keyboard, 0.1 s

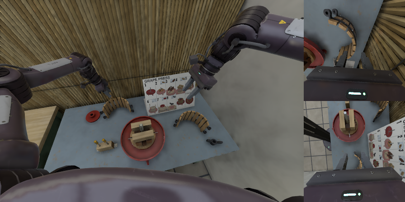R 168 349 328, -37 93 -8, -23 -1 97, 41. L -311 545 506, 26 96 8, -32 1 95, 41. Base. Camera 734, 0 78 62, 100 0 0

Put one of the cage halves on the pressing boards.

L> d3 f14 w2
